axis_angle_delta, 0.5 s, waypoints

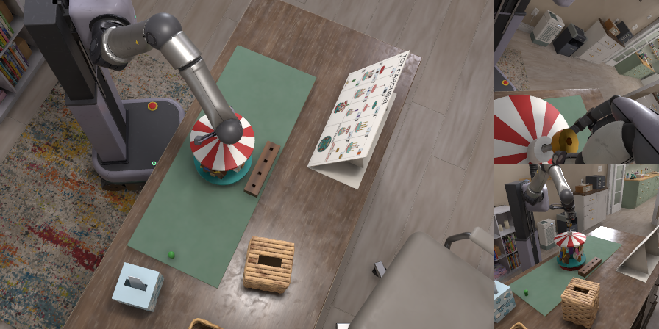R 375 -367 302, 0 0 -100, -1 100 0, 15, tips 13 20 105, 13 56 106, 5 38 53, -9 36 47. Base. Camera 345 -1005 1671, 6 35 -93, 100 -8 4

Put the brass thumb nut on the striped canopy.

position: 0.0 0.1 -1.4; rotation: 0.01 1.00 0.02 0.2; gripper: 0.0; thumb: 0.0 1.2 -0.2; index: 0.2 -1.2 -0.3; middle: 0.0 0.0 0.0; ring: 0.0 0.0 0.0
base: 0.0 0.0 0.0
